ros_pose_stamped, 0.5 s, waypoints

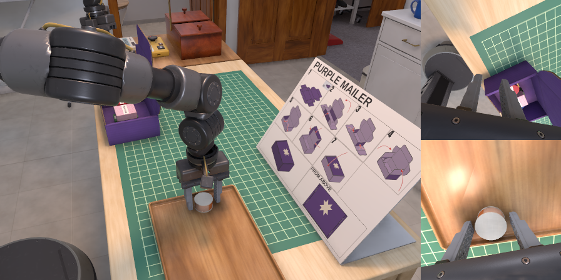R 546 -486 21, 0 0 -100, -98 17 0, 58. L 534 194 162, 0 -22 -97, 65 -74 17, 29. Base. Camera 259 -1010 624, 41 70 -58, 86 -50 0
right_pose: {position: {x: 0.5457, y: -0.4864, z: 0.0215}, orientation: {x: 0.643, y: -0.766, z: 0.003, w: 0.000}}
right_gripper: {position: 0.0585}
left_pose: {position: {x: 0.5343, y: 0.1944, z: 0.1620}, orientation: {x: 0.932, y: 0.345, z: -0.041, w: 0.104}}
left_gripper: {position: 0.0289}
base: {forward: 0.0000, left: 0.0000, turn_left: 0.000}

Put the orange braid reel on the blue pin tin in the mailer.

right_pose: {position: {x: 0.5460, y: -0.4866, z: 0.0207}, orientation: {x: 0.643, y: -0.766, z: -0.001, w: 0.003}}
right_gripper: {position: 0.0325}
left_pose: {position: {x: 0.5344, y: 0.1939, z: 0.1615}, orientation: {x: 0.932, y: 0.345, z: -0.041, w: 0.104}}
